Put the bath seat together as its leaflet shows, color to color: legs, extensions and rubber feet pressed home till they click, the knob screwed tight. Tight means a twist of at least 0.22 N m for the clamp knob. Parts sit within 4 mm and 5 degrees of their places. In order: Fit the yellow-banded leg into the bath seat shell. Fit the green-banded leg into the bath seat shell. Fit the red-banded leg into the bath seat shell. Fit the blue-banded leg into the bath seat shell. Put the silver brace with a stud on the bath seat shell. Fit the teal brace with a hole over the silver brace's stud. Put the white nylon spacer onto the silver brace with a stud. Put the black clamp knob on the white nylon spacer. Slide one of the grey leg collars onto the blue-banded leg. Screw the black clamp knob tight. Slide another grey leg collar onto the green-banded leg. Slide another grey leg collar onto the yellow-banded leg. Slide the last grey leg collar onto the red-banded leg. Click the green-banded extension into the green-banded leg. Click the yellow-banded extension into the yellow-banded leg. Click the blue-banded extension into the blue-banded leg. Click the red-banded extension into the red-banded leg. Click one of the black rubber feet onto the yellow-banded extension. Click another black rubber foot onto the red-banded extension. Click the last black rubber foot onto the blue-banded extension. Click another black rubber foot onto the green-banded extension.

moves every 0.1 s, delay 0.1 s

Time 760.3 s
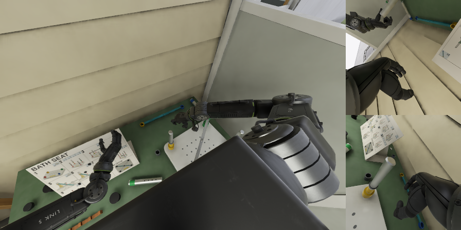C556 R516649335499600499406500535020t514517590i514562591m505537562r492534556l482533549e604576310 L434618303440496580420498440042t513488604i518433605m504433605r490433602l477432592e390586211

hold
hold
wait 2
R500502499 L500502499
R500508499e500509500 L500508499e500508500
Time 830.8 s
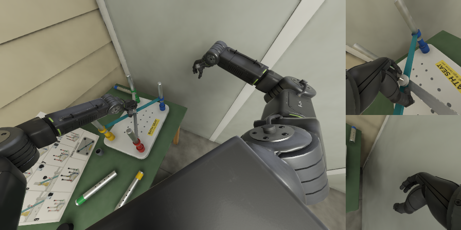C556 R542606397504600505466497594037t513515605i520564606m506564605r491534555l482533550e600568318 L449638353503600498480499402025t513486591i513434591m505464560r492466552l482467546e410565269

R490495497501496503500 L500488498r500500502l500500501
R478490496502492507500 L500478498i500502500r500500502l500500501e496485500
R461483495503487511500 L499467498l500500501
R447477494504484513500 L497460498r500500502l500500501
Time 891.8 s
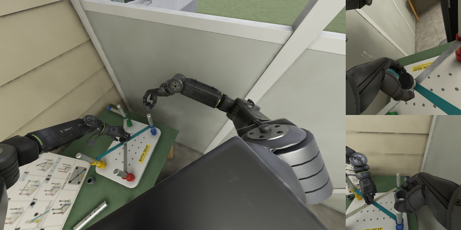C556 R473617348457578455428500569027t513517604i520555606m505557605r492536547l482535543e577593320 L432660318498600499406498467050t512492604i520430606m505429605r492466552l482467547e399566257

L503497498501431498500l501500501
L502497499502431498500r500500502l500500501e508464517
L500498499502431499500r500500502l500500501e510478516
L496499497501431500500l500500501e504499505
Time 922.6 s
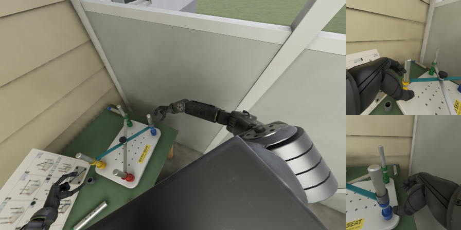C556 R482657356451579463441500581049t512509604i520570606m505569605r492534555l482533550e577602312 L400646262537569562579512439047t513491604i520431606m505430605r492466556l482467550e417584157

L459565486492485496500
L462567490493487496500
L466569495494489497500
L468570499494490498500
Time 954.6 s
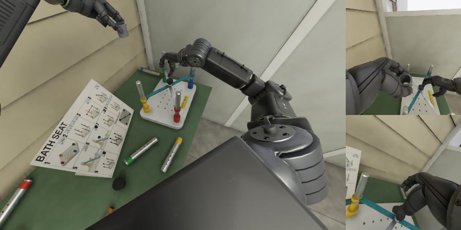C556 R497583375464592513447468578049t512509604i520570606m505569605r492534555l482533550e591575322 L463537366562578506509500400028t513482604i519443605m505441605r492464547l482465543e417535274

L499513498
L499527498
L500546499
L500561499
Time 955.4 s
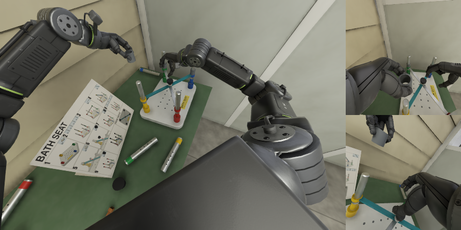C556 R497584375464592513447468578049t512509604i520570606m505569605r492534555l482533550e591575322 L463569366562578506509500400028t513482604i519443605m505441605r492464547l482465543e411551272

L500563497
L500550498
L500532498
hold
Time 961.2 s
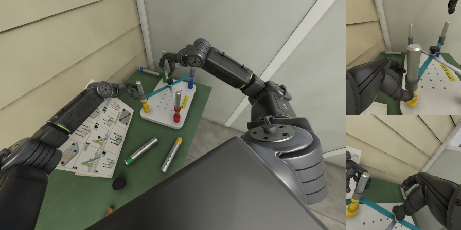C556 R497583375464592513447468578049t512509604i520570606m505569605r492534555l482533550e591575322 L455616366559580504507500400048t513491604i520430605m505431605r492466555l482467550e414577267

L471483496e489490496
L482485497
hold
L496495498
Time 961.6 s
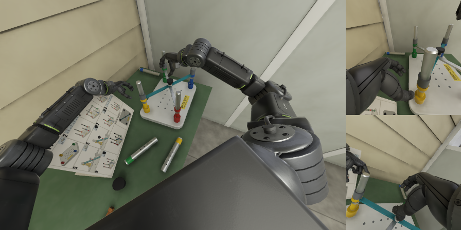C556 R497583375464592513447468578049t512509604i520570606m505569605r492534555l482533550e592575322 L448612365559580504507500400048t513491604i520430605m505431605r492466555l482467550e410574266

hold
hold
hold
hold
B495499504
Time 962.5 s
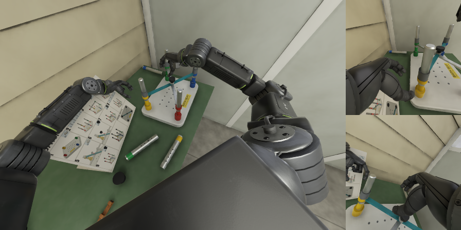C556 R498583374464592513447468578049t512509604i520570606m505569605r492534555l482533550e593575322 L448611364559580504507500400048t513491604i520430605m505431605r492466555l482467550e410574268

B448491550
B441489556
B436488561
B432487565
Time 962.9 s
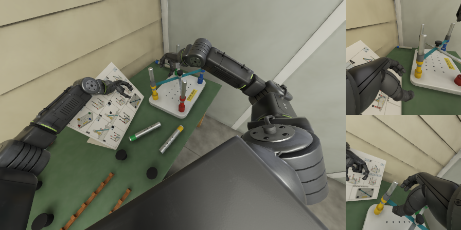C556 R498583374464592513446468578049t512509604i520570606m505569606r492534555l482533550e592575322 L448611365559580504506500400048t513491604i520430605m505431605r492466555l482467550e410574265

B430486567
B430486567
B431487566
B434488563
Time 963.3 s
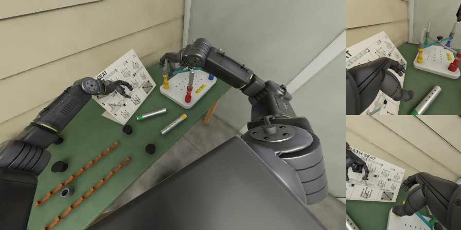C556 R497583375464592513446468578049t512509604i520570606m505569606r492534555l482533550e592575322 L448611365559580504507500400048t513491604i520430605m505431605r492466555l482467550e410574266

B439489558
B446490552
B454492545
B462493537
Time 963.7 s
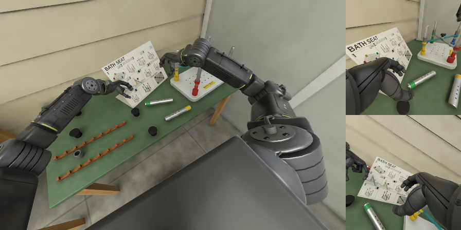C556 R497583375464592514446467578049t512509604i520570606m505569605r492534555l482533550e591575323 L447611366559580504507500400048t513491604i520430605m505431605r492466555l482467550e410574267

B472495527
B482497517
hold
hold
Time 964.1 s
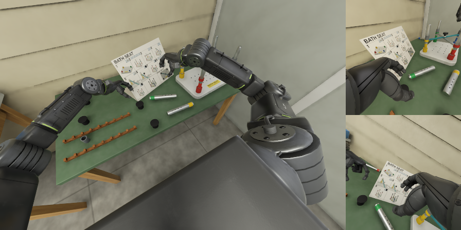C556 R497583375464592514447467578049t512509604i520570606m505569606r492534555l482533550e591575323 L447611366559580504507500400048t513491604i520430605m505431605r492466555l482467550e410574267

hold
hold
hold
hold
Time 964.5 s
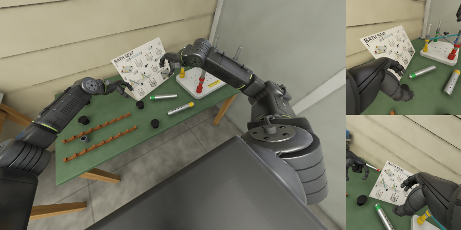C556 R497583375464592513447468578049t512509604i520570606m505569605r492534555l482533550e592575322 L448611365559580504507500400048t513491604i520430605m505431605r492466555l482467550e410574266

hold
hold
L492502493500496497500
L483504485500492495500
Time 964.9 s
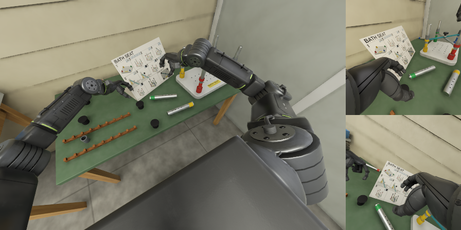C556 R497583375464592513447468578049t512509604i520570606m505569605r492534555l482533550e591575322 L447611365560580504507500400048t513491604i520430605m505431605r492466555l482467550e410574265

L467508473500487492500
L455512463499483490500
L446516457499480490500
L443518454499479490500e465508441
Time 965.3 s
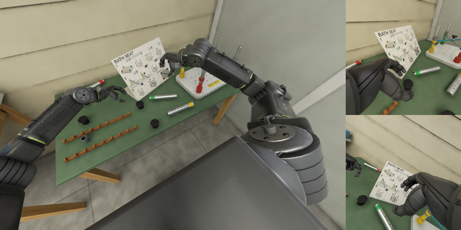C556 R497583375464592513446468578049t512509604i520570606m505569605r492534555l482533550e592575322 L436615356565575514523498403048t513491604i520430605m505431605r492466555l482467550e400578253

L442519452500478492500
L442519452500478493500
L443520452500477494500
L443520453499476496500
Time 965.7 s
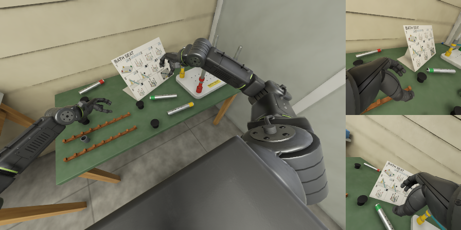C556 R497583375464592513446468578049t512509604i520570606m505569605r492534555l482533550e592575322 L418620343565569530546495411048t513491604i520430605m505431605r492466555l482467550e391579234

L445522453499475497500
L446522454499475499500
L447524455499475500500
L448524456499475501500
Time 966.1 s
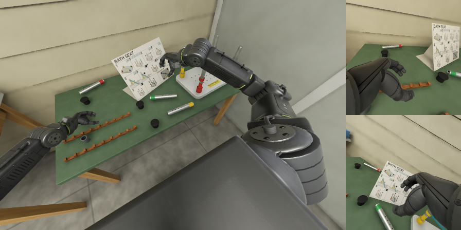C556 R497583375464592513446468578049t512509604i520570606m505569606r492534555l482533550e592575322 L400627329557569546567493426048t513491604i520430605m505431605r492466555l482467550e388581218

L450526458498474502500
L452529459498474504500
L455532462498475506500
L460535465498476507500
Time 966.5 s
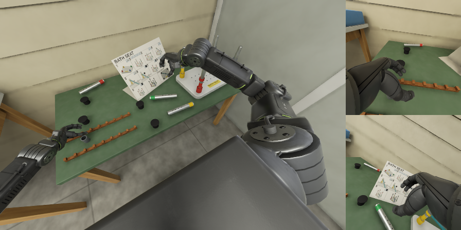C556 R497583375464592513446468578049t512509604i520570606m505569605r492534555l482533550e592575322 L385636317541571557585494447048t513491604i520430605m505431605r492466555l482467550e391585206

L469534473499479507500
L480532482499483506500e516524494
L489523490499489504500e512517499
hold
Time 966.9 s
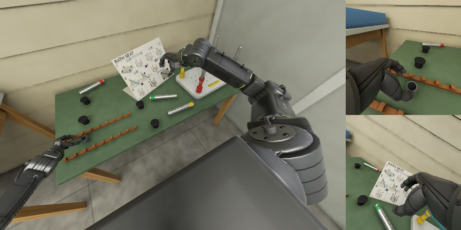C556 R497583375464592513446468578049t512509604i520570606m505569606r492534555l482533550e591575323 L376646310525574563593499464048t513491604i520430605m505431605r492466555l482467550e395592203

L499505498
hold
hold
hold
hold
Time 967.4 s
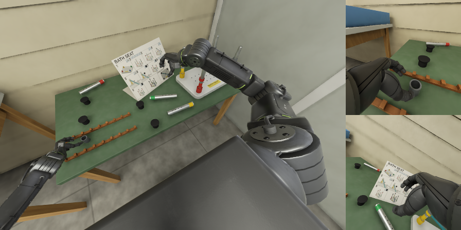C556 R497583375464592513446468578049t512509604i520570606m505569606r492534555l482533550e591575322 L376648310523574563594500466048t513491604i520430605m505431605r492466555l482467550e396593203

hold
L501499500
L501499501
hold
hold
L501499500
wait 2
L504506504
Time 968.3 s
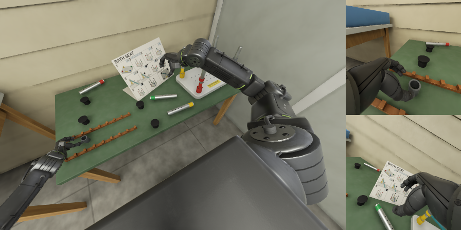C556 R497583375464592513446468578049t512509604i520570606m505569605r492534555l482533550e591575322 L376648310523574563594500466048t513491604i520430605m505431605r492466555l482467550e396594203

L507513508
L509519512
L509520514
L507517513
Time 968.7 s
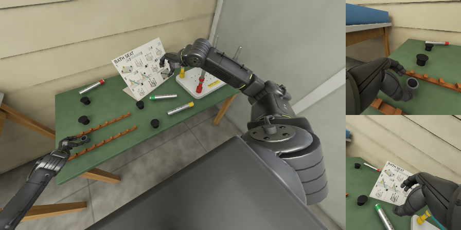C556 R497583375464592513446468578049t512509604i520570606m505569606r492534555l482533550e591575322 L378651313523574563594500466048t513491604i520430605m505431605r492466555l482467550e399598207

L505513511
hold
hold
hold
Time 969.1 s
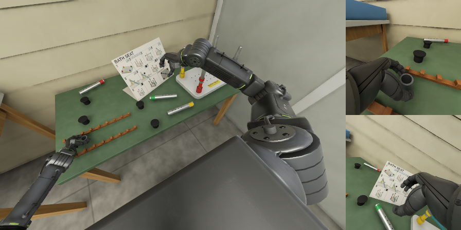C556 R497583375464592513446468578049t512509604i520570606m505569605r492534555l482533550e591575322 L379656316523574563594500466048t513491604i520430605m505431605r492466555l482467550e401600210

hold
Lt500496500i500503500m500503500
Lt500494500i500505500m500505500
Lm500505500
Lt500496500i500505500m500505500
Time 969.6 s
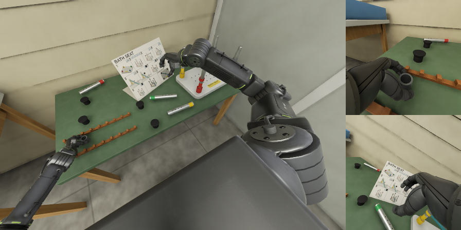C556 R497583375464592513446468578049t512509604i520570606m505569606r492534555l482533550e591575322 L379656317523574563594500466041t513487604i520434605m505434605r492466555l482467550e401600210

Lt500496500i500505500m500505500
Lm500505500
Lt500497500i500504500m500505500
Lt500496500i500504500m500505500
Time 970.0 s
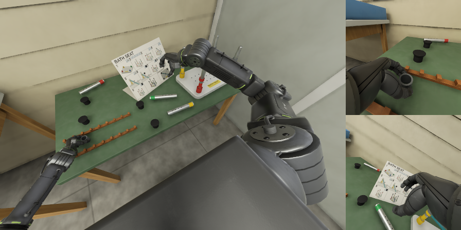C556 R497583375464592513446468578049t512509604i520570606m505569605r492534555l482533550e591575322 L379656317523574563594500466032t513484604i520439605m505440605r492466555l482467550e401600210

Lt500501500i500504500m500499500
Li500504500
Lt500496500i500501500m500503499
Lt501487498i500503499m500507498r500500498l500500499
Ll500500498
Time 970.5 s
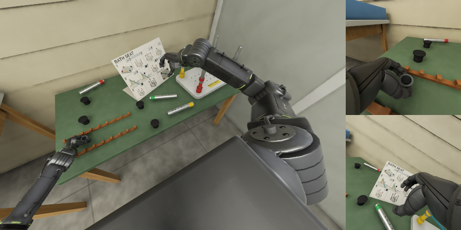C556 R497583375464592513446468578049t512509604i520570606m505569606r492534555l482533550e591575322 L379656317523574563594500466030t513484604i520442605m505441605r492466555l482467550e401600210

L500497499t500490498r500500497
L500494499t500490498i499504499m500506498l501500498
L500490499t500488498i499505499m500507498r500500498l501500498
L500487499r500500498
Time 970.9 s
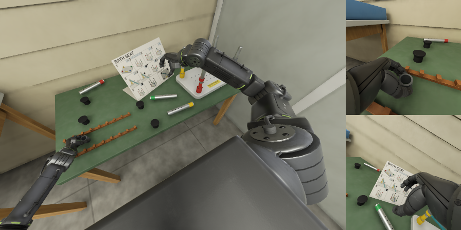C556 R497583375464592513446468578049t512509604i520570606m505569605r492534555l482533550e591575322 L379655316523574563594500466028t513482604i520442605m506441605r492466552l483467547e400600209

L500481499r500500498l500500498
L501475500r500500498l500500498
L501472500
L501473499r500500498l500500498
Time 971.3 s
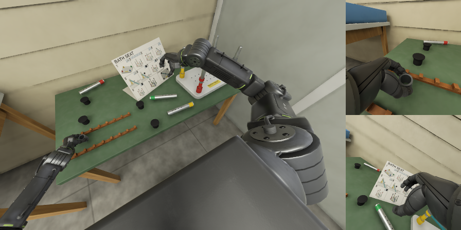C556 R497583375464592513446468578049t512509604i520570606m505569605r492534555l482533550e591575322 L379648317522574563594500466028t513482605i520442605m506441605r492467550l483467545e398597208

L500481499
L500489499
Lr499499499l500499499
hold
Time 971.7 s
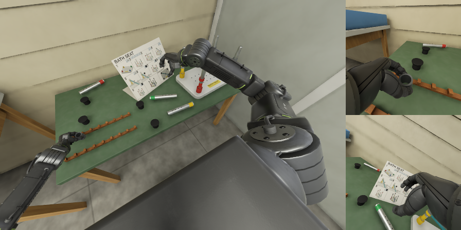C556 R497583375464592513446468578049t512509604i520570606m505569605r492534555l482533550e591575322 L379644317523574563594500466028t513482605i520442605m506441605r492467548l482467544e397595207

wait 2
Rt500498500i500502500m500501500r500499501 Lr500499499l500499500
Rt500492501i499509501m500506501r500496510l500499503
Rt500486500i498512500m499513500r498509533l501500521
Rt500484499i498516498m498517500r497534545l498520539
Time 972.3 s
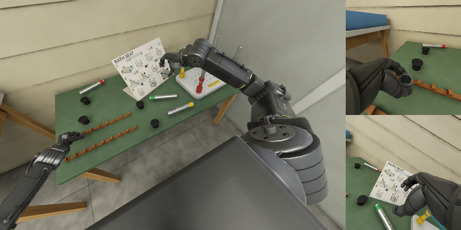C556 R497583375464592513446468578063t512501605i519578606m505575606r492531568l483531556e591575322 L379643317523574563594500466028t513482605i520442605m506441605r492465547l482465543e397595207

Rt500488498m498514499r497555535l493549534
Rr499543515l493551516
Rr500527500l497532499
Rm500501500r501511498l500514495
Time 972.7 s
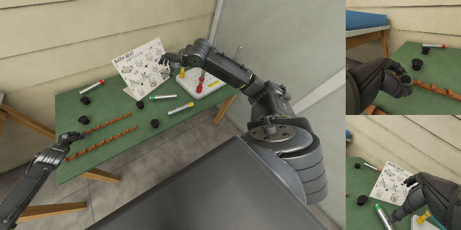C556 R497583375464592513446468578081t512490603i518589604m503589605r489582604l476578590e591575322 L379643317523574563594500466028t513482605i520442605m506441605r492465547l482465543e397595207

R500501500t500502501i500494501m500497500r500500499l501492502
R499510503499503498500t500508501i500488501m500492500r500491500l500489503
R497522509497507496500t500511501i500485501m500488500r500489500l500489503
R494538516495511493500t500512501i500488500m500488500r500489500l500497500
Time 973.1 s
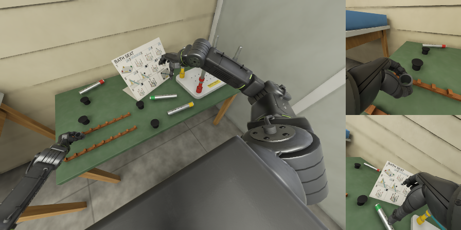C556 R497585376465593513447468579076t512493604i518580605m503584605r489581603l477572593e590576323 L379643317523574563594500466028t513482605i520442605m506441605r492465547l482465543e397595207

R491552522494514491500i500495500m500488500r500489500l500500499
R490562526494515490500i500496500m500494500r500496500l499502498
R489567528494515490500t500504498i500496500m500495500r500495500
R490569529494515490500t500504500i500499500m500499500
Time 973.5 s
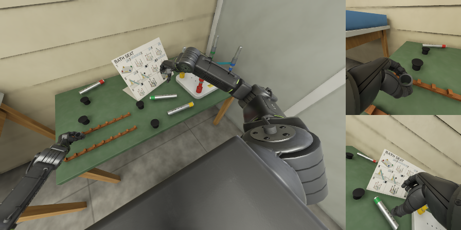C556 R495603384476596511458479588054t512504605i518570605m503571605r489571603l477569592e581584325 L379643317523574563594500466028t513482605i520442605m506441605r492465547l482465543e397595207

R489569529494515491500t500503500i500497500m500496500 L501499499
R489569529494515490500i500499500m500498500
R489569529494515490500t500503500
R489569529494515490500i500498500m500499500
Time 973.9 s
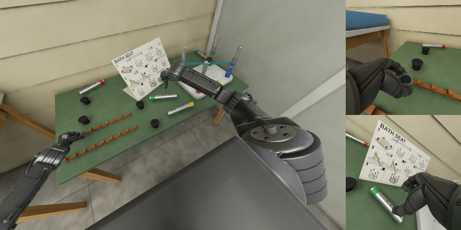C556 R492622392486599507469489594048t512507605i518568605m503568605r489568603l477571591e567591326 L379643316523574563594500466028t513482605i520442605m506441605r492465547l482465543e397595207

R490566528494515490500t501510499i500494499m500497499
R491556523495514491500t500502500i500500499m501500500
R494542517496512492500i500502500m500501500
R496525510
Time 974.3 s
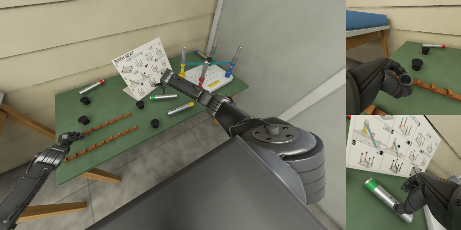C556 R489642400496600501483498599041t513513605i518566605m504567605r489568603l477571591e550593326 L379643316523574563594500466028t513482605i520442605m506441605r492465547l482465543e397595207

Rt500498500
hold
hold
R501500500500501500500
